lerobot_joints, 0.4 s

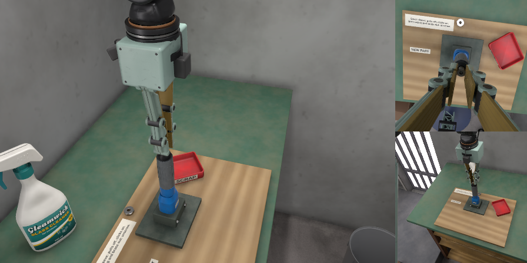R joints 1 29 96 0 54 -1, 794 -18 286, 0 0 -100, 0 -100 0, 14. Torso joints 148. Camera 555 454 727, 25 -74 -62, -95 -32 0
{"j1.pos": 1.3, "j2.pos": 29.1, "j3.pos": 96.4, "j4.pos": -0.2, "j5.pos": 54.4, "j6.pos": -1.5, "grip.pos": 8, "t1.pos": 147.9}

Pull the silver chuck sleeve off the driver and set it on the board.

{"j1.pos": 1.4, "j2.pos": 28.4, "j3.pos": 95.4, "j4.pos": -0.2, "j5.pos": 56.1, "j6.pos": -1.5, "grip.pos": 0, "t1.pos": 147.9}
